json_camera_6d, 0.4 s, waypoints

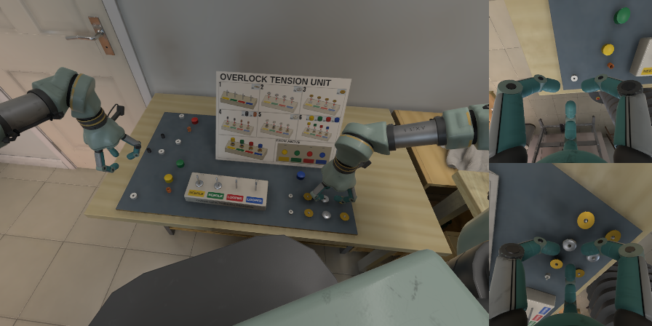R 258 99 709, 0 62 78, -11 78 -62, 36, tips 0 -26 133, 22 13 132, -23 13 133. L -362 -8 671, 0 62 79, 95 -25 20, 36, tips 0 26 133, 23 -13 133, -22 -13 133. Base. Head -18 51. Camera 662, 0 -62 -79
{"right": {"position": [0.258, 0.099, 0.709], "rotation": [0.994, 0.083, -0.067, -0.107, 0.780, -0.616], "gripper": 0.036, "thumb": [0.000, -0.026, 0.133], "index": [0.022, 0.013, 0.132], "middle": [-0.023, 0.013, 0.133]}, "left": {"position": [-0.362, -0.008, 0.671], "rotation": [-0.316, -0.747, 0.585, 0.949, -0.249, 0.195], "gripper": 0.036, "thumb": [0.000, 0.026, 0.133], "index": [0.023, -0.013, 0.133], "middle": [-0.022, -0.013, 0.133]}, "base": [0.000, 0.000, 0.000], "head": [-0.321, 0.898]}

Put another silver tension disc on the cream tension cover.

{"right": {"position": [0.257, 0.116, 0.729], "rotation": [0.994, 0.083, -0.067, -0.106, 0.781, -0.616], "gripper": 0.022, "thumb": [0.000, -0.019, 0.133], "index": [0.016, 0.010, 0.133], "middle": [-0.015, 0.009, 0.133]}, "left": {"position": [-0.362, -0.008, 0.672], "rotation": [-0.316, -0.747, 0.585, 0.949, -0.249, 0.195], "gripper": 0.036, "thumb": [0.000, 0.027, 0.133], "index": [0.023, -0.013, 0.133], "middle": [-0.023, -0.013, 0.133]}, "base": [0.000, 0.000, 0.000], "head": [-0.321, 0.898]}
